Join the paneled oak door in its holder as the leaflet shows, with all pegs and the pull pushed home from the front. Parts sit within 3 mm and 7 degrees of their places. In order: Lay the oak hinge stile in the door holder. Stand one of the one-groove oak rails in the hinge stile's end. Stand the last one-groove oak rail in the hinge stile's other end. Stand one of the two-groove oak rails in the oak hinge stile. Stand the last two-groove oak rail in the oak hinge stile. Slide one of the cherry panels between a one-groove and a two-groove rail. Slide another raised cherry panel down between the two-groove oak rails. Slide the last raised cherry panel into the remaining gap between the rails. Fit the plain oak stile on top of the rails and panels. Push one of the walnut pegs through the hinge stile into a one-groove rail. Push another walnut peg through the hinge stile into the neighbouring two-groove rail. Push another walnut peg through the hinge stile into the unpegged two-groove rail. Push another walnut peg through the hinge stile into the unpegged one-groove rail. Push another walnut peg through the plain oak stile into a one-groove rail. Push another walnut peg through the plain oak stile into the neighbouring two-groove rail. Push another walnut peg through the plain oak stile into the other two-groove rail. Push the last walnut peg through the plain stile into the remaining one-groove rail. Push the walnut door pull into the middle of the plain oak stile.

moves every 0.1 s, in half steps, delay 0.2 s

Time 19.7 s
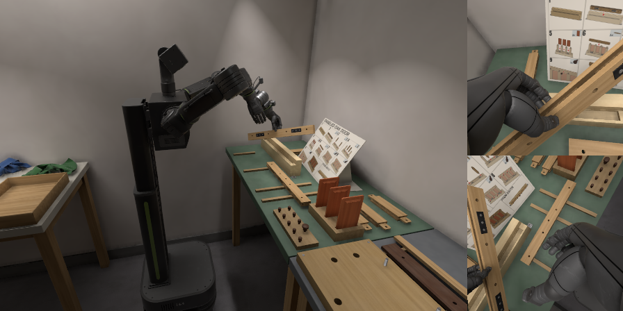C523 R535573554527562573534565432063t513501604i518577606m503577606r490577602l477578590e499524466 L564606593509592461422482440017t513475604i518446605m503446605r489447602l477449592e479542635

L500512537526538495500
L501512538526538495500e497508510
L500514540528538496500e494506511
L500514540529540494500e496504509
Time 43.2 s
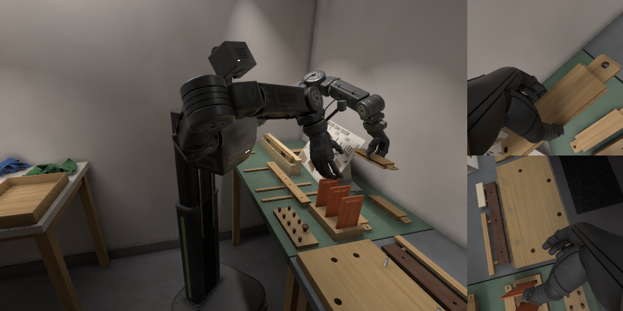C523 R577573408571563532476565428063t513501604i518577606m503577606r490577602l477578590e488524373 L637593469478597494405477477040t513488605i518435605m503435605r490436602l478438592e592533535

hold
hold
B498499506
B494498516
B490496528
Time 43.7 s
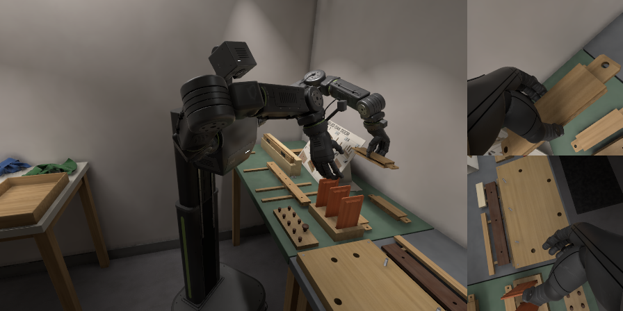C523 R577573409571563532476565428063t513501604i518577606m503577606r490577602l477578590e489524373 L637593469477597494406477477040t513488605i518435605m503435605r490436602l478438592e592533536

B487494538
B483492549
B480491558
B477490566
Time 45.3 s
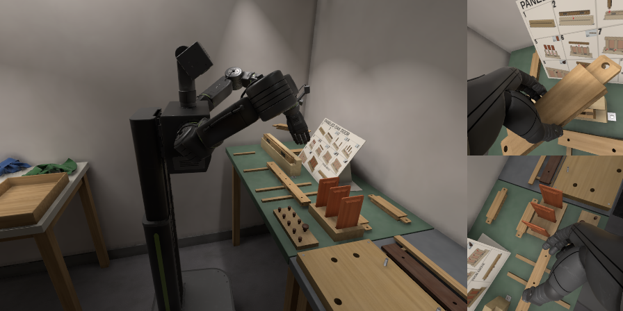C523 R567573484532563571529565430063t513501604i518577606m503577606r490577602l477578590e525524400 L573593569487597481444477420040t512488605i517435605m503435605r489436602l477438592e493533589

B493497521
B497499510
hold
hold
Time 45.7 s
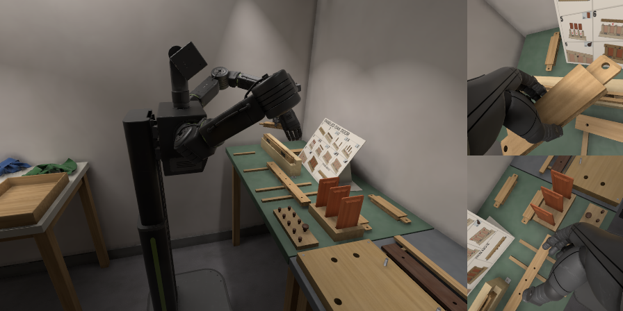C523 R563573492526562574535565432063t513501604i518577606m503577606r490577602l477578590e528524404 L561593577489597480451477416040t512488605i517435605m503435605r489436602l476438592e482533590

hold
hold
Lt502464488l501503500
hold
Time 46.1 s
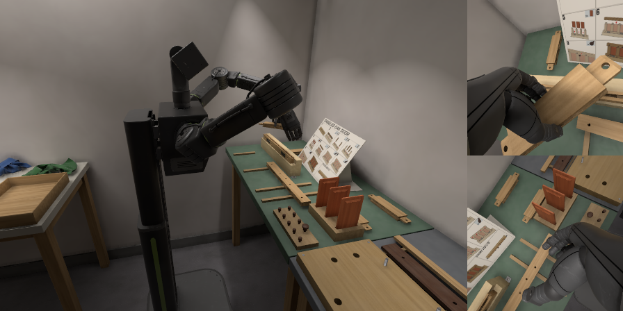C523 R563573492526563574535565432063t513501604i518577606m503577606r490577602l477578590e528524403 L561593577489597480451477416040t512488605i517435605m503435605r489436602l477438592e482533591

L498498499
hold
hold
hold
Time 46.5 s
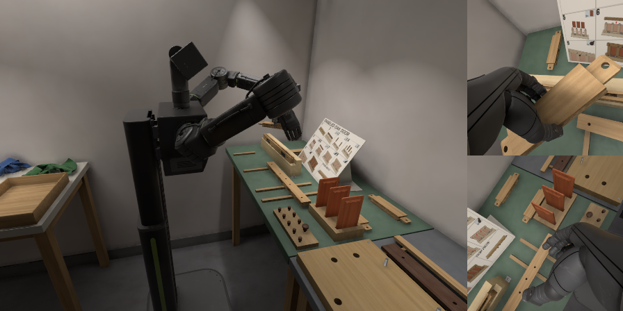C523 R563573492526563574535565432063t513501604i518577606m503577606r490577602l477578590e528524403 L561593577489597480451477416040t512488605i517435605m503435605r489436602l477438592e482533591

L494508491495504496500
L493522482488508493500
L490540470478514489500
L489554462472518484500
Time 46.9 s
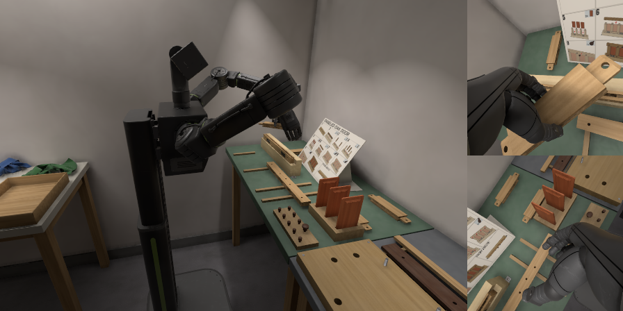C523 R563573492526562574535565432063t513501604i518577606m503577606r490577602l477578590e528524403 L561593577489597479450477417040t512488605i517435605m503435605r489436602l477438592e481534592

L486564455466522482500
L485570449464524481500e473568543
L485570449463524480500
L485570449463524480500
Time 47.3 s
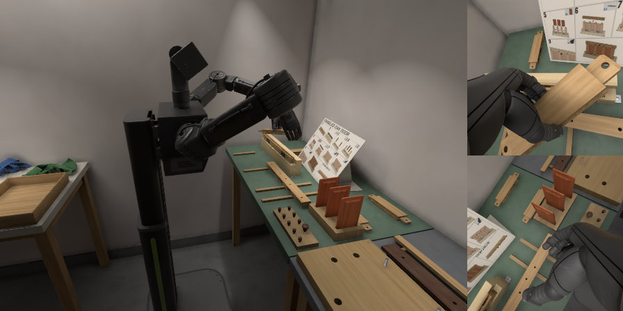C523 R563573492526563574535565432063t513501604i518577606m503577606r490577602l477578590e528524403 L560602570494594465440469426040t512488605i517435605m503435605r489436602l477438592e477541598

L485564454464522478500
L485556456462520477500
L486538465461514471500
L487520473461508469500
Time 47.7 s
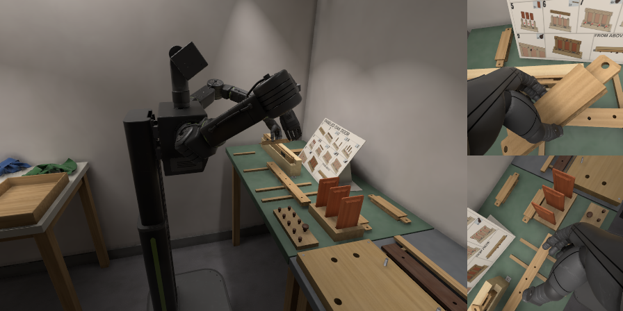C523 R563573492526563574535565432063t513501604i518577606m503577606r490577602l477578590e528524403 L558615561499584446426463444040t512488605i517435605m503435605r489436602l477438592e473552603

L487508480461502469500
L488500483461500469500
L491498486461498469500
L493496490464496468500
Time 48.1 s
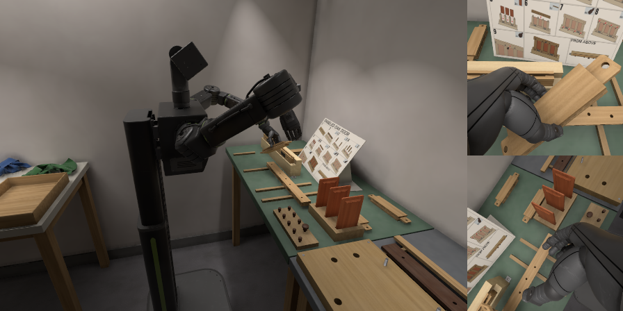C523 R563573492526563574535565432063t513501604i518577606m503577606r490577602l477578590e528524403 L557617557509572431418465454040t512488605i517435605m503435605r489436602l477438592e465560607

L495494506467492468500
L501488528471486469500
L508482556478476469500
L517476578483468470500
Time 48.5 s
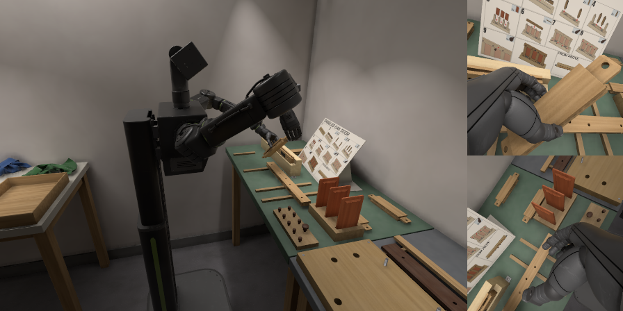C523 R563573492526563574535565432063t513501604i518577606m503577606r490577602l477578590e528524403 L556616556522554418414472458040t512488605i517435605m503435605r489436602l477438592e459565609

L520472590485464469500
L521470593485464469500
L521470593485464469500
L520472594487464470500
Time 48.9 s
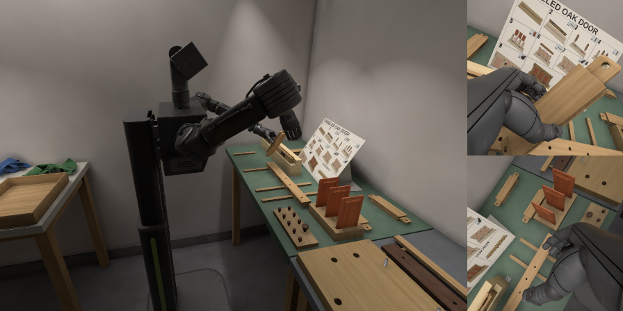C523 R563573492526563574535565432063t513501604i518577606m503577606r490577602l477578590e528524403 L560612568544540419418482446040t512488605i517435605m503435605r489436602l477438592e452570610

L514472602490462473500
L504474612492460474500
L493478620496456479500
L483480624500454483500
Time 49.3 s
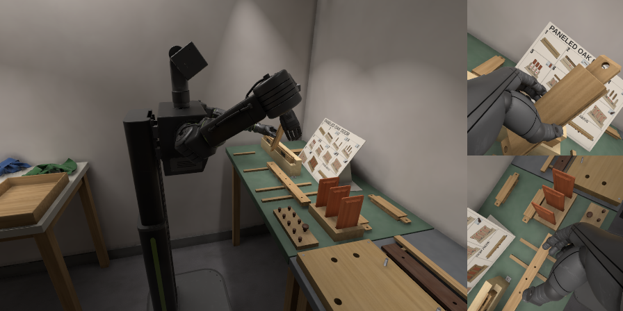C523 R563573492526563574535565432063t513501604i518577606m503577606r490577602l477578590e528524403 L564607584564526428428490432040t512488605i517435605m503435605r489436602l477438592e445583609

L477482632504450485500
L473482634504450485500e471560479
L472484639504448485500e478560476
L471482636504448485500
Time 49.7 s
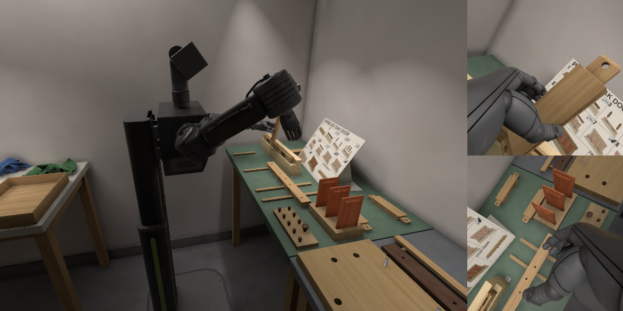C523 R563573492526563574535565432063t513501604i518577606m503577606r490577602l477578590e528524403 L562604605582519446446497416040t512488605i517435605m503435605r489436602l477438592e439592606

L473484634502448487500
L475484628502450487500
L475484628502452487500
L477486625504452488500
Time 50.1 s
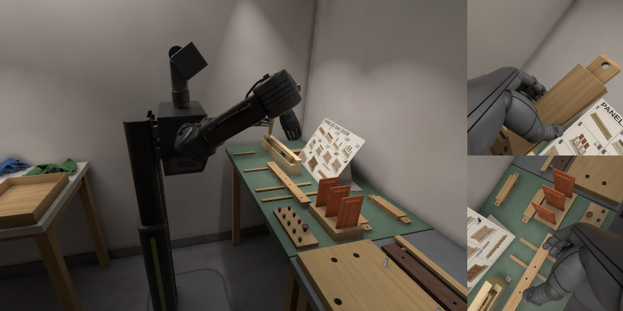C523 R563573492526563574535565432063t513501604i518577606m503577606r490577602l477578590e528524403 L558601628595513471471502404040t512488605i517435605m503435605r489436602l477438592e437601602

L484498605503460490500e547552470
L493514577502468491500e549548471
L501526546e542538474
L506528522e534532478
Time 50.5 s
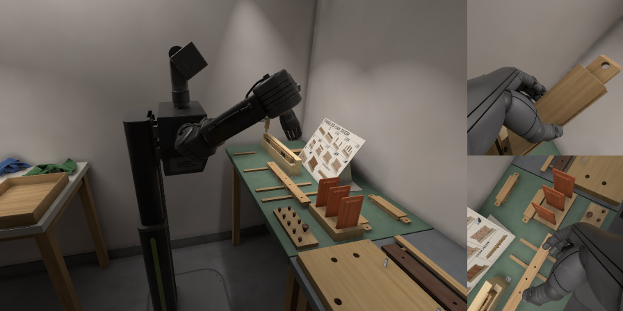C523 R563573492526563574535565432063t513501604i518577606m503577606r490577602l477578590e528524403 L555600649600507495494505400040t512488605i517435605m503435605r489436602l477438592e443609598

L506520505e524520485
Le514512491
L500502497500498500500
hold
